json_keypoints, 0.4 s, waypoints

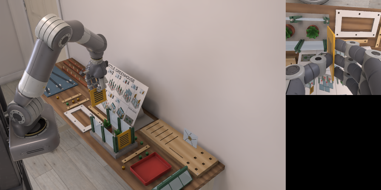R 410 249 1129, -5 15 -99, -33 93 16, 0, tips 0 -12 175, 30 8 178, 0 9 177, -30 10 177. Camera 189 -1141 2026, 27 78 -57, 94 -34 -2
{"arm": {"points": [415.4, 230.5, 1247.6, 412.8, 239.3, 1127.6, 406.2, 257.9, 1130.8], "thumb": [0.0, -12.5, 175.1], "index": [30.3, 7.8, 177.8], "middle": [0.0, 9.0, 177.3], "ring": [-30.3, 9.9, 177.0]}}

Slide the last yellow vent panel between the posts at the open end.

{"arm": {"points": [415.7, 230.6, 1188.0, 412.9, 240.0, 1068.0, 406.4, 258.6, 1071.3], "thumb": [0.0, 0.3, 169.5], "index": [30.3, 1.1, 175.2], "middle": [0.0, 3.4, 175.0], "ring": [-30.3, 4.4, 174.8]}}
